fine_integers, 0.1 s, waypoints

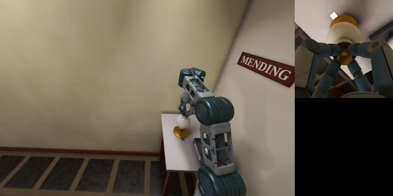R 590 -58 210, 0 0 -100, -99 -17 0, 24, tips 0 -21 156, 22 0 156, 0 22 156, -20 0 157. Base. Camera 28 169 694, 83 5 -56, 6 -100 0
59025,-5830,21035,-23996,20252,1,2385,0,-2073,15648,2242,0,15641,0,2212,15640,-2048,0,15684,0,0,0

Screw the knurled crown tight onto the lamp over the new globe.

59013,-5845,20823,-26224,17273,2,3155,0,-2628,15641,2736,0,15631,0,2704,15630,-2651,0,15678,2,0,-3
